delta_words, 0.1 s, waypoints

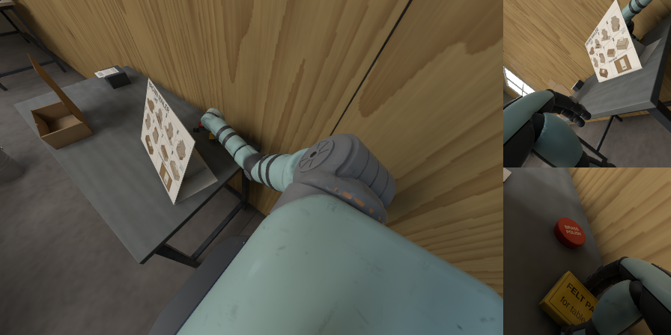R -147 616 627, 0 100 0, -5 0 100, 44, tips 13 8 104, 18 65 105, 3 65 105. L -390 492 -137, -8 91 41, 18 42 -89, 59, tips 13 -3 104, 18 -75 105, 4 -75 105. Base. Head -52 53. Camera 1428, 4 82 57, 100 -5 0

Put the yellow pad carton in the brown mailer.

R right 1 up 58 near 16 ccw 1 close 15t501521497i500486497m500491498 L right 0 tipaway 0 close 1t500500500i500500500m500500500 B499500500 E502500
